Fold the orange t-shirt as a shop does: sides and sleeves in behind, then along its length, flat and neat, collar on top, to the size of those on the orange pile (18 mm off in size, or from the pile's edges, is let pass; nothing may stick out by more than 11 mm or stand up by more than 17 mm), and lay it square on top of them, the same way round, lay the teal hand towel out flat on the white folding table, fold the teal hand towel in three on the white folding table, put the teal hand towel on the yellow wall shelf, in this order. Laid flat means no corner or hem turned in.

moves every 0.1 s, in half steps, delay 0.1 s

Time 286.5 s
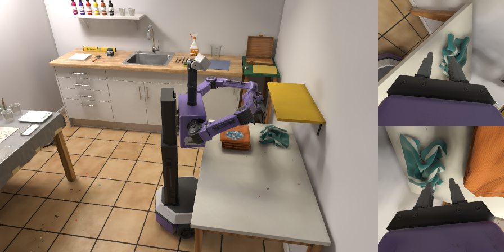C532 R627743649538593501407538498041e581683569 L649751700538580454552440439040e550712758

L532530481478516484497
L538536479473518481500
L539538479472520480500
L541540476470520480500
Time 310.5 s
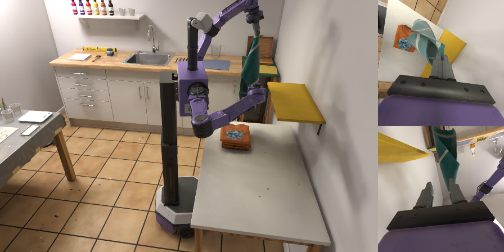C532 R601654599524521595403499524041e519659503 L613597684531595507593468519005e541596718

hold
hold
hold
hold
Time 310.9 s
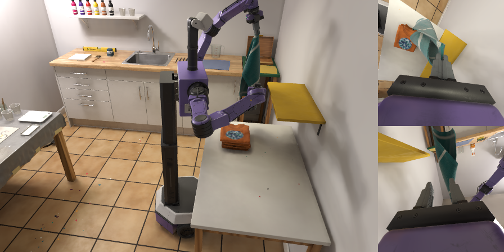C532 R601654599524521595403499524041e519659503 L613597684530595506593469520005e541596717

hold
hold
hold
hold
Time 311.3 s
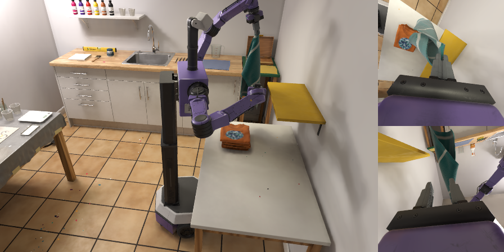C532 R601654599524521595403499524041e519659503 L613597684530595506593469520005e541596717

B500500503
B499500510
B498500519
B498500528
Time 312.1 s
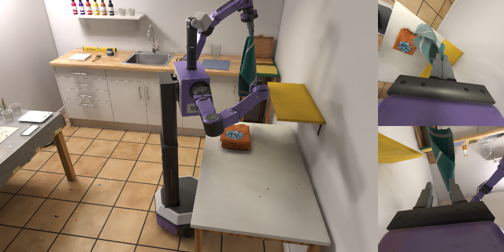C532 R604654612512521597401499512041e531659506 L605597697529595510590469531005e531596722

B495500563
B495500569
B495500574
R501500502 L499500503 B494500578
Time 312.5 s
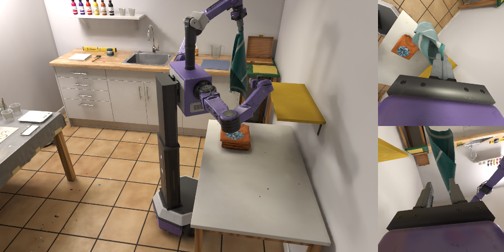C532 R604654632494521598400499494041e552659514 L590597716527595515583469547005e514596726

B494500582
B493499585
B493499587
B493499588
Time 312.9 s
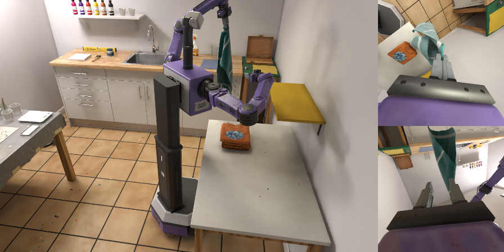C532 R600654657471521594404499471041e576659529 L566597736523595521570469565005e490596728

B494499589
R498500501500498500500 B493499589
B493499587
B493499585
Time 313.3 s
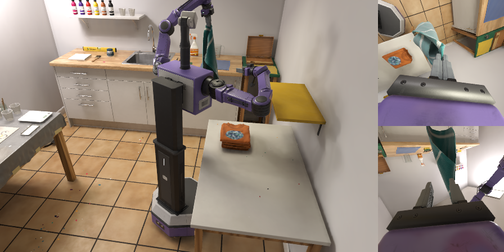C532 R588654682449521583415499448041e597659552 L536597749517595526551469580005e464596723

B494499583
B494499579
B494499575
R502500499 B495499570
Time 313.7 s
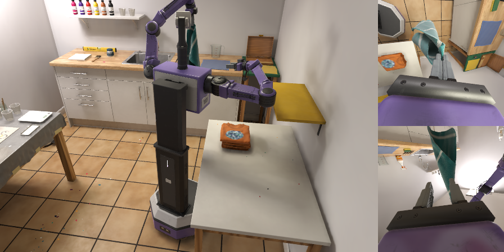C532 R572654701430521569430499429041e612659578 L506597755510595529531469590005e442596712

B495500565
B496500558
B496500552
B497500545
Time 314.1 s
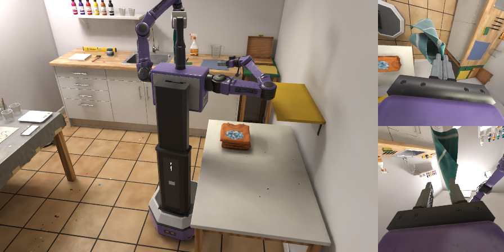C532 R557654714419521555444499417041e619659600 L482597754505595531515469594005e427596700

R502500499500502500500 L502500499 B497500538
L504500499 B498500530
B499500522
R503500497 B499500513
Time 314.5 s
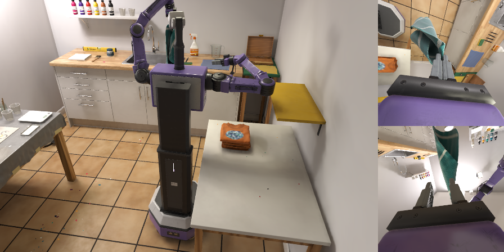C532 R548654719414521547452499412041e620659614 L469597752502595531505469595005e419596692

hold
L503498501 B494500499
L502498499 B484500494
B472500490
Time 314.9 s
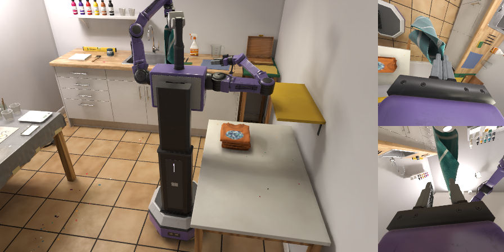C532 R547655719414521546453499412041e620659616 L468597752501595531504469595005e417596690

B462500486
R498494486 B453501483
B445501480
B438501479
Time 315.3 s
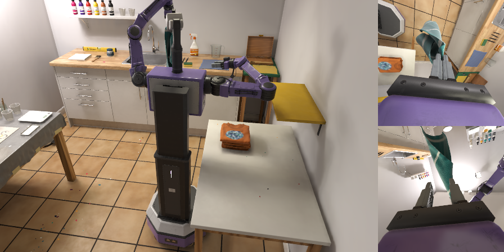C532 R547654700416521549449499414041e617659598 L469597736502595531507469595005e417596678

B433501479
B430501477
R499498496 L498498494 B429502476
B429502476
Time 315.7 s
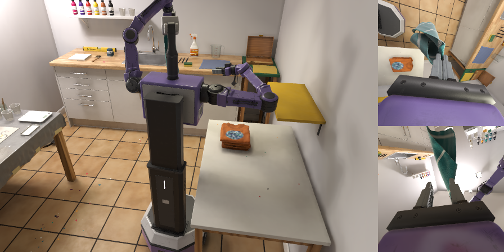C532 R546654669419521554444499417041e610659564 L470597709504595531513469594005e415596656

B431502477
B435501481
B440501482
R497500505 B447501484
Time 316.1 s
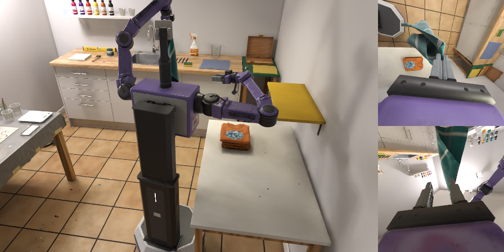C532 R543654638422521560439500421041e599659528 L470596682506595531519469593005e411595633

L498502507 B456501485
B467500489
L502502508 B477500493
B488500496
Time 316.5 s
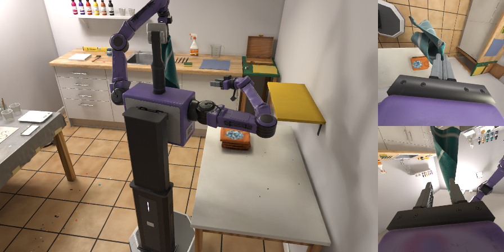C532 R539654618425521563436500423041e591659505 L468596665508595531522469592005e407596618

B496500496
B501500492
B501500484
B501500475
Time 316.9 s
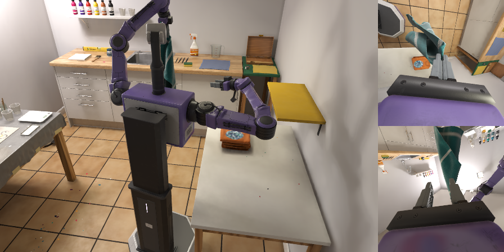C532 R540654617426521564435499424041e590659500 L470597665508595530524469592005e407595615

B502500467
B502500459
R501500497 L504500499 B502500452
L503502503501502502500 B503500445
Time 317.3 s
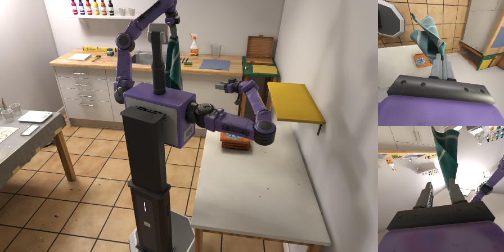C532 R548654608433521571427499431041e586659489 L483597664511595529533469589005e415595620

L503500501 B504500438
B504500432
R501500497 B503500427
L501498496 B504500423
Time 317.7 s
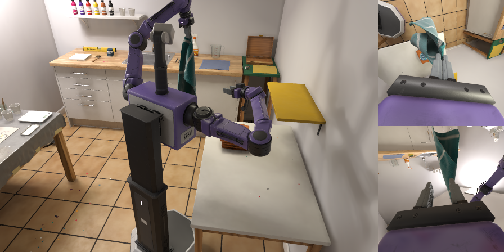C532 R560654593446521582416499445041e576659470 L506597660516595527549469581005e430595628

B504500418
R499500498 B505500415
B504500413
B505500412
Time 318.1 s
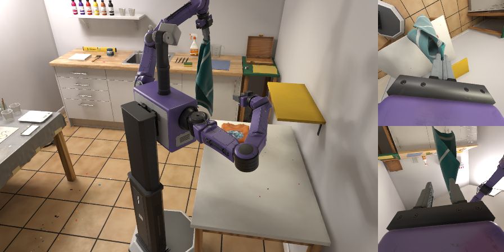C532 R570654570467521592406499466041e558659446 L534597647521595523567469568005e452595634

B504500411
B505500411
B504500412
B505500414
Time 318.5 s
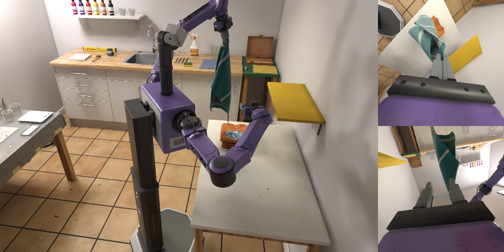C532 R576654543491521597400499491041e533659427 L559597626526595517582469549004e477595635

B504500417
B504500420
B504500424
B504500429
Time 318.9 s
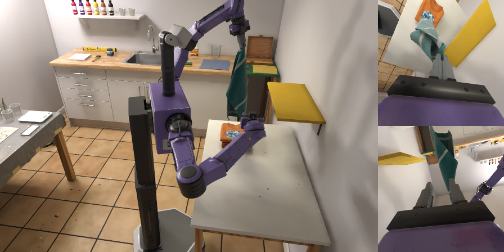C532 R574654517514521597401499514041e505659414 L578597603529595510591469528004e500595629

B504500436
R501500502 B503500442
B503500449
B502500455
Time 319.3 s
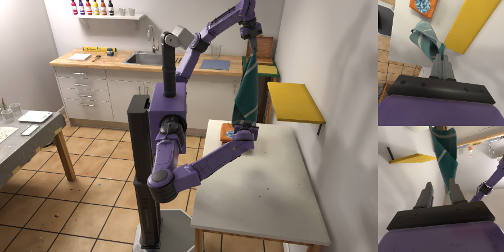C532 R569654498531521593405499532041e482659409 L588597581531595505594469512004e517595622

B502500463
L499500503 B502500471
R501500502 B502500480
R501500504 L499500504 B501500489
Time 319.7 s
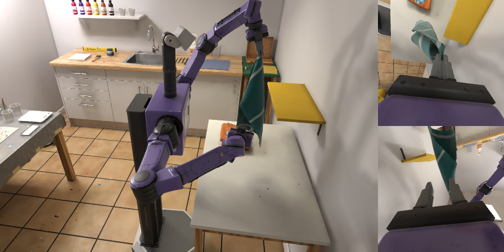C532 R565654488540521589409499541041e467659408 L592597569531595502595469502004e526595616

hold
hold
R499498503
hold
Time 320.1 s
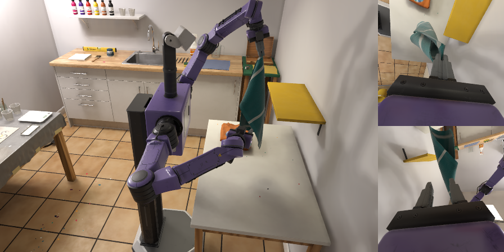C532 R564654488541521589409499542041e465659408 L592597568531595501595469501004e528595615

hold
hold
hold
hold
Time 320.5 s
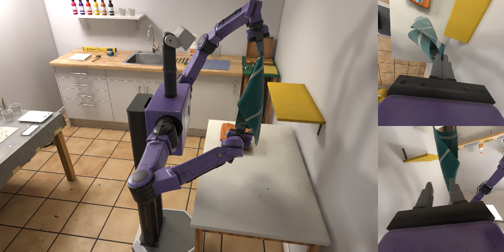C532 R565654488541521589409499542041e465659408 L592597568531595501595469501004e528595615

hold
hold
hold
hold
